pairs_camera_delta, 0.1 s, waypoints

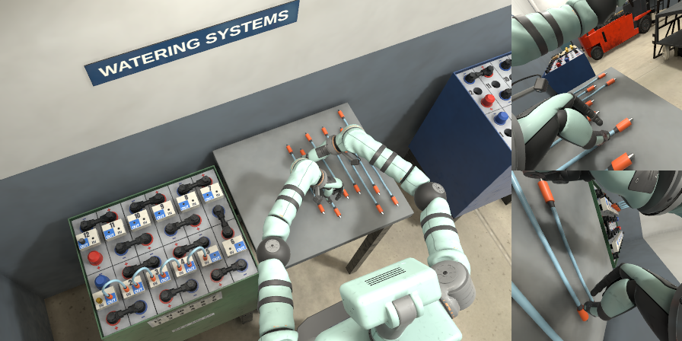R 182 -44 1701, -24 5 97, -90 36 -25, 5, tips 12 27 104, 13 52 106, 5 36 63. L 255 94 1632, 10 68 72, -90 38 -24, 5, tips 13 -27 104, 13 -52 105, 5 -37 62. Base. Camera 2394, 2 -44 -90

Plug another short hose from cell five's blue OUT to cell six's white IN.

R: position x=-5 y=+0 z=+11 rotation rx=-0.5 ry=+0.1 rz=+0.0 grip=+1 thumb thumb_x=+0 thumb_y=+0 thumb_z=+0 index index_x=+0 index_y=+1 index_z=-1 middle middle_x=+0 middle_y=+0 middle_z=+0 | L: position x=+5 y=+9 z=+7 rotation rx=+0.1 ry=-0.2 rz=-0.1 thumb thumb_x=+0 thumb_y=+1 thumb_z=+0 index index_x=+0 index_y=+0 index_z=+0 middle middle_x=+0 middle_y=+0 middle_z=-1 | base forward=+0 left=-1 turn_left=+0.0
